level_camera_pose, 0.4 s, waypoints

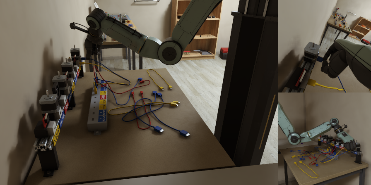R -268 333 1099, -27 96 0, -4 -1 100, 0, tips 21 45 129, 25 62 131, 8 53 86, -14 49 76. Base. Camera 434, 0 43 90, 100 1 0
R433583525473596500496499600000t500500500i500500500m500500500r500500500 B500500500

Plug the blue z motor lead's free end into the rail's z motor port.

R431583525472596500496499600000t503508496i502492495m500500499r500501499
